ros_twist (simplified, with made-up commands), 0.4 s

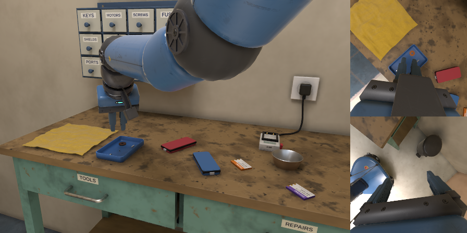R 555 -2 120, 12 7 -99, 95 -31 10, 94. L 332 857 80, 26 43 -86, 86 -52 0, 16. Camera -75 308 314, 72 62 -30, 65 -76 1

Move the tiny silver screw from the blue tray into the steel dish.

right_twist: {linear: {x: -0.002, y: -0.001, z: -0.076}, angular: {x: 0.00, y: 0.00, z: 0.00}}
right_gripper: {position: 0.094}
left_twist: {linear: {x: 0.000, y: 0.000, z: -0.076}, angular: {x: 0.00, y: 0.00, z: 0.00}}
left_gripper: {position: 0.016}
